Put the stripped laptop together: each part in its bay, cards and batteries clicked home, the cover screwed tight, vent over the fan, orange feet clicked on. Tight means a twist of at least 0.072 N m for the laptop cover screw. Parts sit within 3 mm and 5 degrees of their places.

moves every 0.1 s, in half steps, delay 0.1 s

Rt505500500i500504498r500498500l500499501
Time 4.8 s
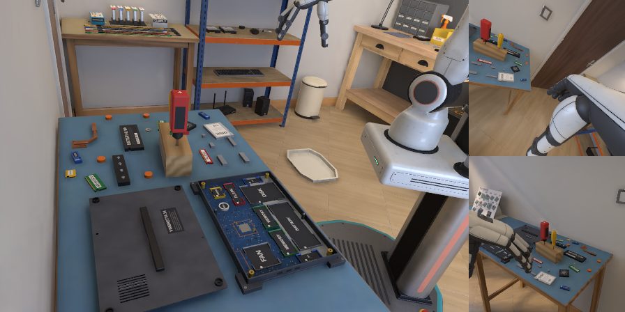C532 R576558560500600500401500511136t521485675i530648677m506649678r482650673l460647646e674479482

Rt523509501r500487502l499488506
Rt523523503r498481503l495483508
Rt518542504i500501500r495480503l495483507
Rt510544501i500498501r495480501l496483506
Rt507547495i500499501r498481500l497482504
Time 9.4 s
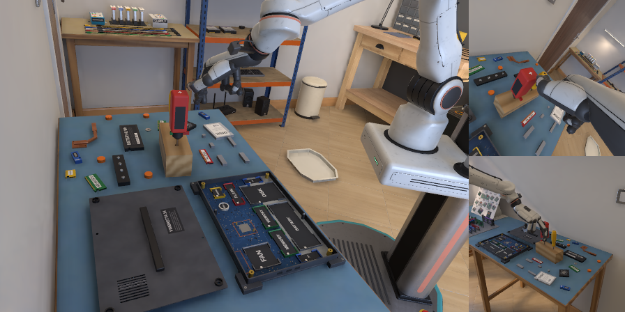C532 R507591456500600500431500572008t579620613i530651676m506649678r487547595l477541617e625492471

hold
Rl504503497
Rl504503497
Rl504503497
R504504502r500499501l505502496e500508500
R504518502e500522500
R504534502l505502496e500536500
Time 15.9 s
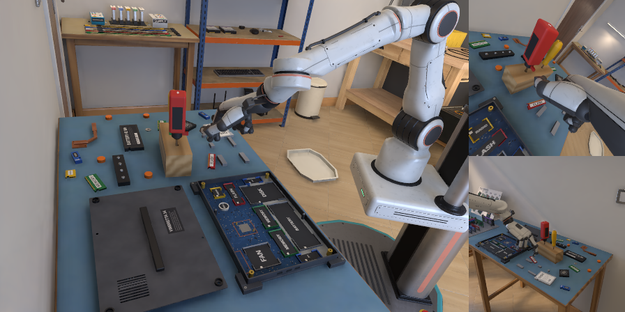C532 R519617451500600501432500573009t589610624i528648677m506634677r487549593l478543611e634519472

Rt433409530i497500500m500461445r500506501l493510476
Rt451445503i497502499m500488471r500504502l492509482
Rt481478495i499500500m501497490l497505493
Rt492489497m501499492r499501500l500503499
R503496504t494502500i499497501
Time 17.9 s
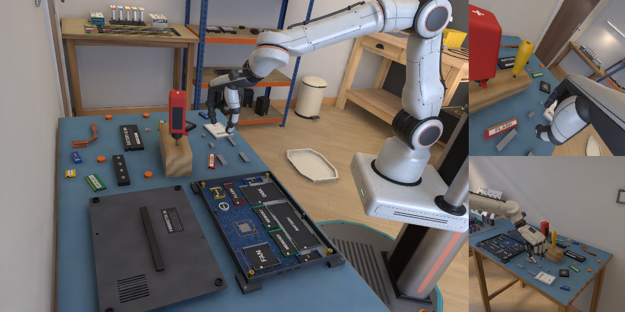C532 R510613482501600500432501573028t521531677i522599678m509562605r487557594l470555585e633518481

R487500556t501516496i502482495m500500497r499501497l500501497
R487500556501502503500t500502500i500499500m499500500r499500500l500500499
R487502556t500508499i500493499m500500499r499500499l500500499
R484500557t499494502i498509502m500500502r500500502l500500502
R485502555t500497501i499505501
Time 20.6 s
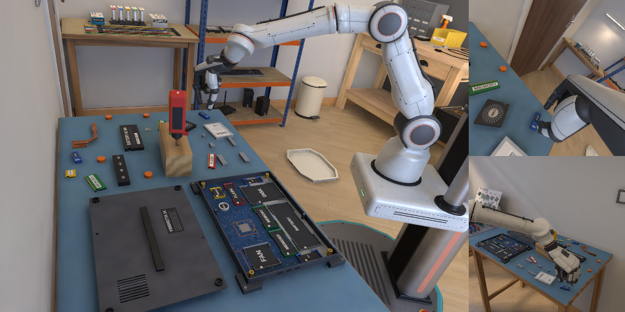C532 R494621536500600501433500574019t522538677i522594678m509562606r486557594l469556585e617527497

hold
hold
R501516498
R502532496497500501500
R504534497
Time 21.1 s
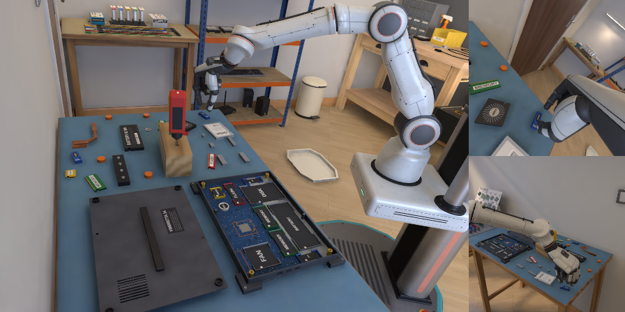C532 R494623535500600500433500574019t522538677i522594678m509562606r486557594l469556585e617527497

R503526499
R503520499
R503516499
hold
hold
Rt500502500
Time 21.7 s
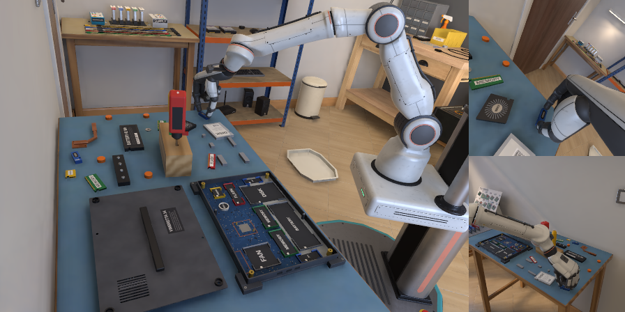C532 R494628535500600499433501574018t521538676i522595678m509562606r486557594l469556585e616528497

Rt500505500
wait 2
Rt501505500
hold
Rt501505500
R501510503t501506500
hold
Rt501507499
Rt501507499
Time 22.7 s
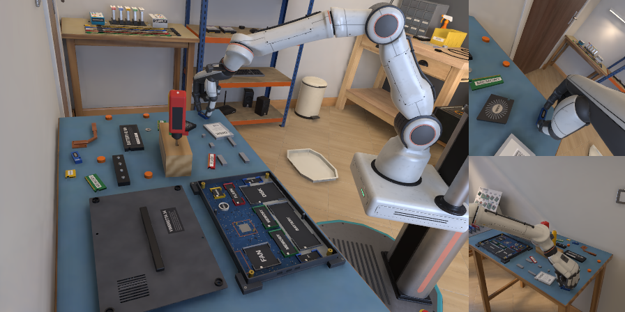C532 R494628535500600499433501574015t521542677i522595678m509562606r486557594l469556585e616528498

hold
hold
Rt500499500
Rt501507498i501492498m500500498r500500498l501500498
Rt501515495i502484496m500499495r500500496l501500496
Rt502522493i503478494r500500496
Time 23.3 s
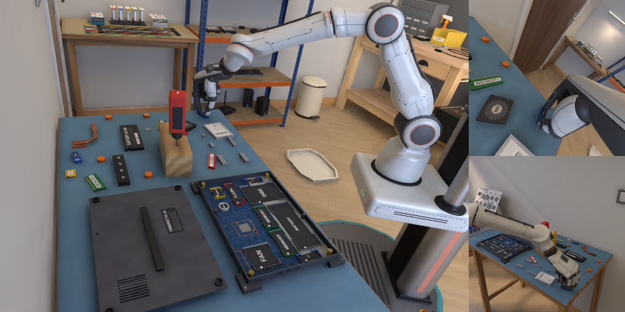C532 R494628535500600499433500574010t521547676i522594678m509562605r486557593l470556584e616528497

Rm500500495r500500496l501501496
Rm500500495r500500496l501501496
Rr500500496
Rm500500496r500501496l500501497
R505508498501502498500m500500496r500501496l500501497
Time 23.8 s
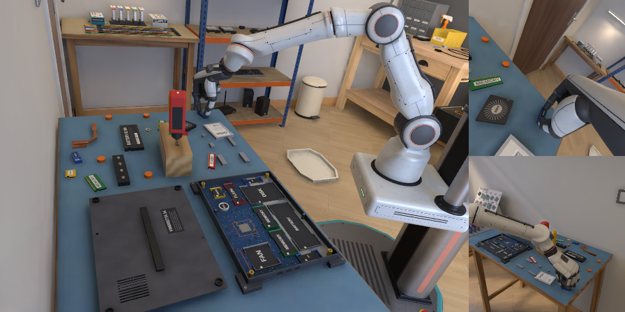C532 R494628535500600499433500574009t522547676i522594678m509561597r486557587l470557578e616528497

R514492487501504498500
R523474469500508500500m500500496r500501496l500501497
R535462444500514500500
R546460424500520500500m500501497r499501497l500501497
R554468413501524498500
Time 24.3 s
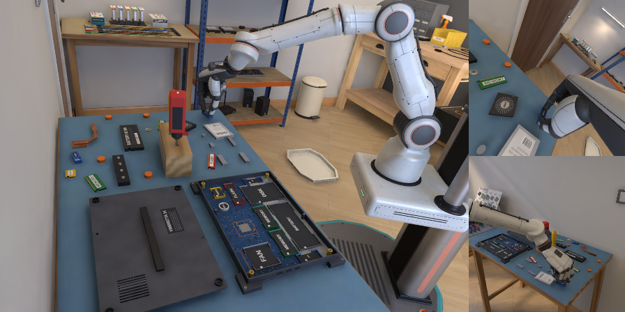C532 R499623526499600500440500580009t521547677i522594678m509561591r486558581l469559574e620525494

R556474409501526498500m500502498r499502499
R556480408499528497500
R556484408499530497500
R556486408499532497500r500502499
R557486406497534496500
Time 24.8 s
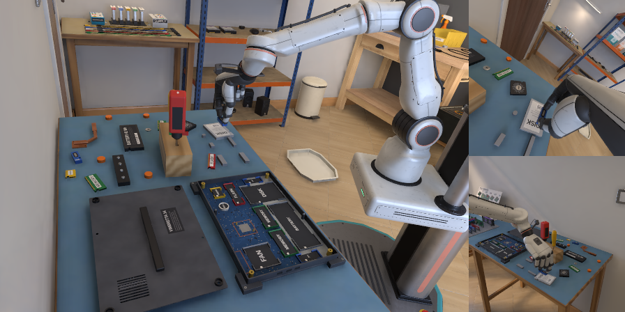C532 R513617502498600501462499593010t521547677i522594678m509564589r486560580l469559572e628520485

R557486406497536496500
R557486406497536496500
R556490408499536497500
R556490409497538496500
R555492411497538496500
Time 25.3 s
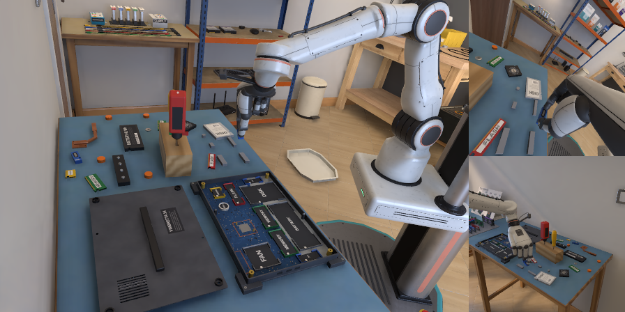C532 R528614477498600501495499600010t521547677i522594678m509564589r486561580l469559572e630520476

R555494411498536495500
R555494411497536496500
R555494411497538496500
R554494413497538496500
R554496413497536496500
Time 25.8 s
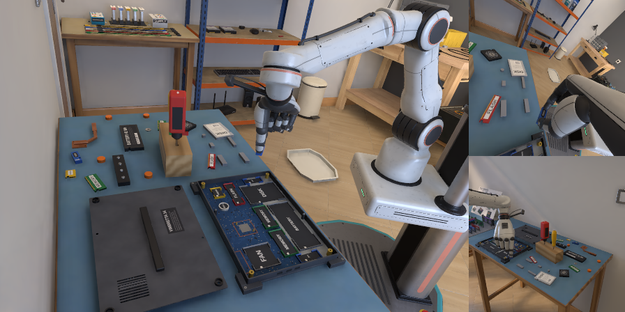C532 R542613453499600501529500596010t521547677i522594678m509564589r486561580l469559572e627523467

R555496411497536496500
R556498409496538498500
R557498406496538498500
R558498408498536499500
R559500407499536497500
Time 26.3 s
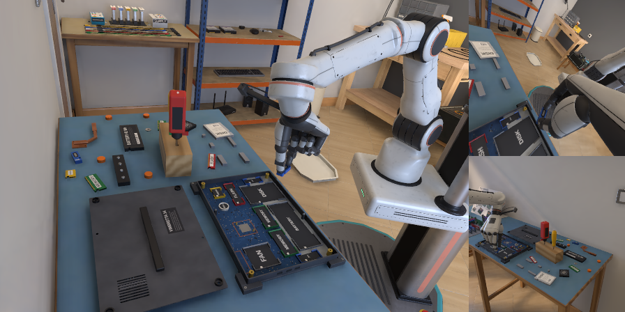C532 R556612429499600501560500580010t521547677i522594678m509564589r486561580l469559572e624528458

R556502408496534498500
R556502408496532498500
R559502407496532498500
R557502406496530498500
R556504408496528498500
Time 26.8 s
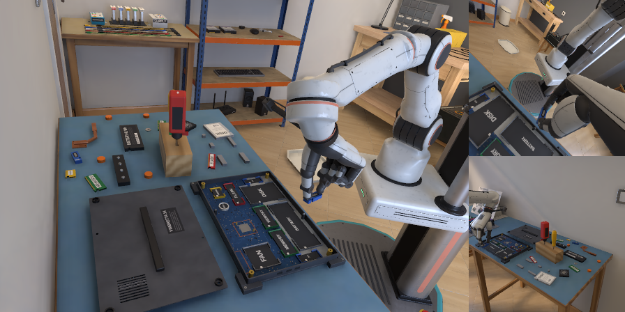C532 R571614404499600502581499558010t521547677i522594678m509564589r486561580l469559572e623534449

R555504411496526500500
R552506416496522500500
R546504427496516500500
R536504442496510500500
R521500468
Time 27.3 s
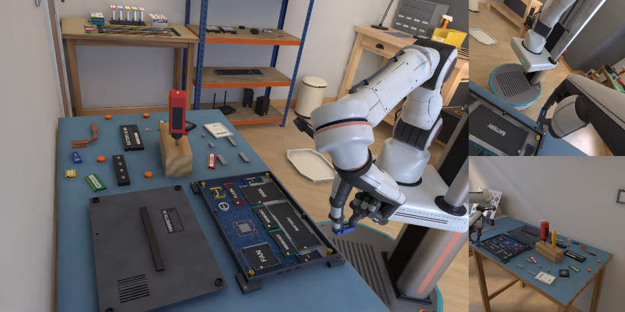C532 R583616382499600502591500541010t521547677i522594678m509564589r486561580l469559572e624539440

R507498490496502498500
hold
R500498500496500498500
hold
B501501500
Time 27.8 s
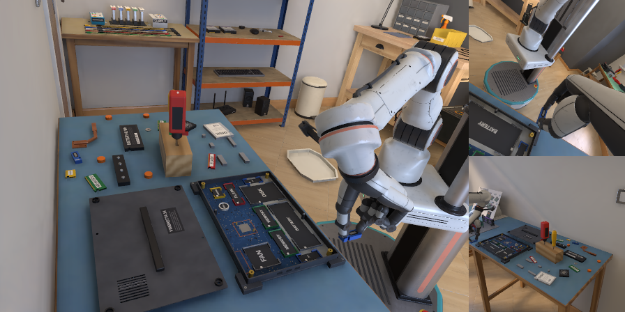C532 R585616379500600500592500540010t521547677i522594678m509564589r486561580l469559572e624540438

B509505500
B522511500
B534518500
B540521500
B537519500
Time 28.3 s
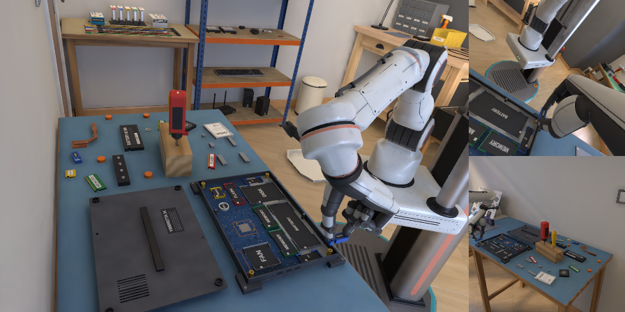C532 R574616375500600500592500540010t521547677i522594678m509564589r486561580l469559572e616540435

B526513500
hold
hold
hold
hold
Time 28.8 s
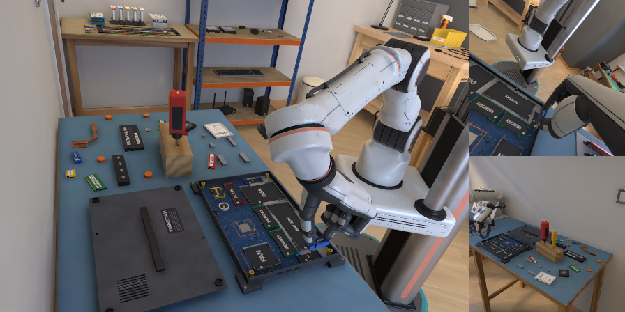C532 R565615371501600500592500540010t521547677i522594678m509564589r486561580l469559572e604540431

hold
hold
hold
R502500501
R502512501
R502526501
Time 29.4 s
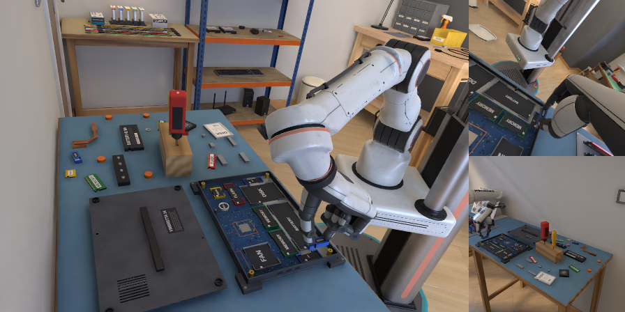C532 R565616371500600500592500540010t521547677i522594678m509564589r486561580l469559572e604540431

R504530502
R504526502
R502514501
hold
hold
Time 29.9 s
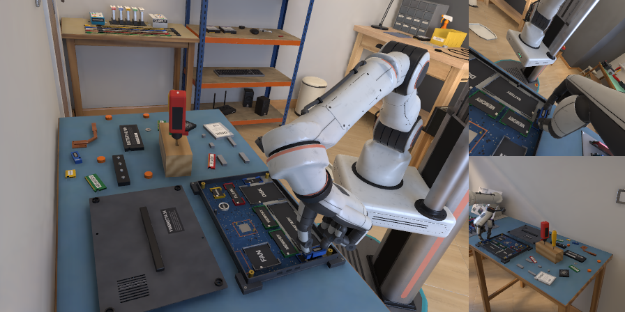C532 R565623371500600500592500540010t521547677i522594678m509564589r486561580l469559572e604541430

hold
hold
R496504503
R495510502
R495512502500502500500
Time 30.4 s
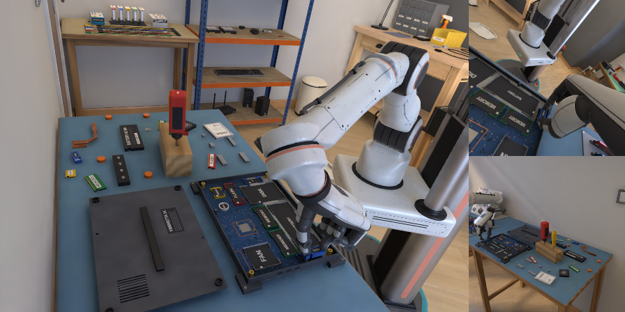C532 R564623371500600500592500540010t521547677i522594678m509564589r486561580l469559572e603541430

R495508502
R496508503
R496510503
R499512502
hold
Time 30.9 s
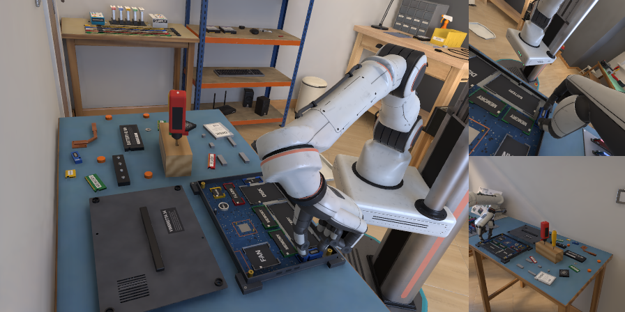C532 R564624371501600500592499539011t522547677i522594678m509564589r486561580l469559572e602543429

R499514502
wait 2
R498502504
R498492504
R499486502
R499484502
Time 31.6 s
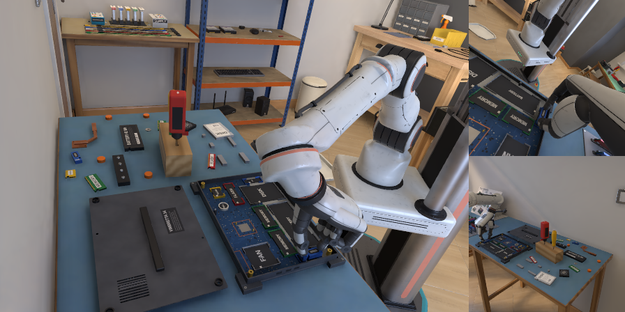C532 R563624371501600500592499539011t522547677i522594678m509564589r486561580l469559572e602543429

R501490503
R501496503
R502498501
hold
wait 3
R501508503
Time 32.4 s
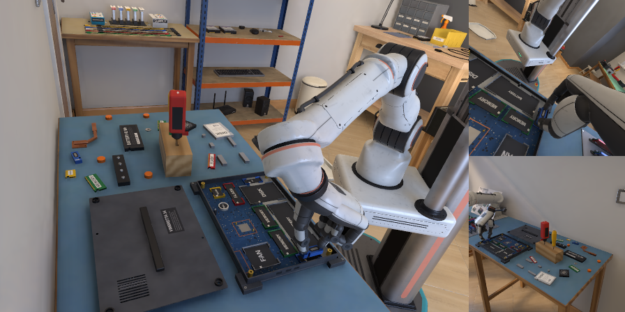C532 R563622371500600500592500539011t522547677i522594678m509564589r486561580l469559572e603542430

R500516500
R500518500
R502514501
hold
hold
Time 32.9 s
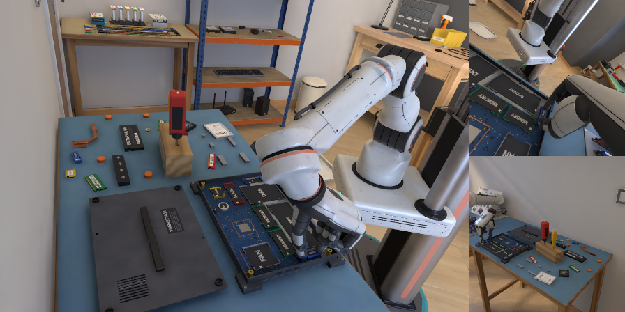C532 R563625371500600500592500539011t521547677i522593678m509564589r486561580l469559572e602543429

R501502503t502522493
R501498503t502515495i502485496m500499503r500499502l501499502
Rt500501498i500494498m500499508r500497509l501497508
Rt500492500i499501500m500496512r500497507l501498507
R502494501t500491500i499502500m499499513r500498510l501498509
R502488501t500491501i499504501r500499507
